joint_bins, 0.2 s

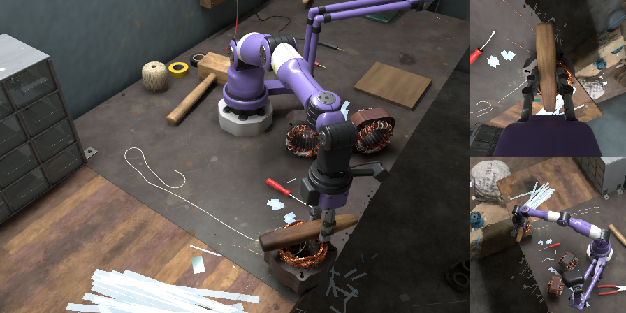R joints -7 56 40 -1 82 -90, 460 57 112, 4 1 -100, 99 14 4, 28. Camera 872 -160 709, -71 11 -69, 15 99 0

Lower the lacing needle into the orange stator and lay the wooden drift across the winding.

128 127 131 128 126 128 0
